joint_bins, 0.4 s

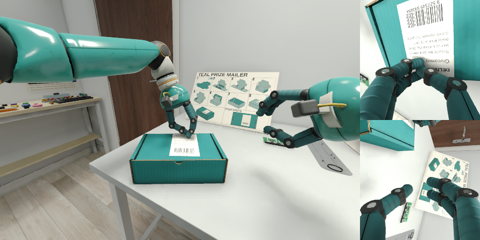R joints 35 63 -39 135 17 -60 60, 490 -172 163, 84 29 -46, 44 14 89, 22, tips 0 -20 146, 12 19 146, -12 18 146. L joints 78 22 -49 50 83 -85 -63, 574 9 88, -6 -37 -93, 17 91 -38, 0, tips 0 2 143, 12 -2 145, -12 -2 145. Torso joints 486. Base. Head 4 20. Camera 200 7 264, 94 7 -34, 7 -100 0

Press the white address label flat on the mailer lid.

128 128 128 129 127 127 128 44 128 128 128 128 128 128 128 128 128 126 137 131 153 129 121 144 0 128 128 128 128 128 128 128 128 128 128 128 128 128 128 128
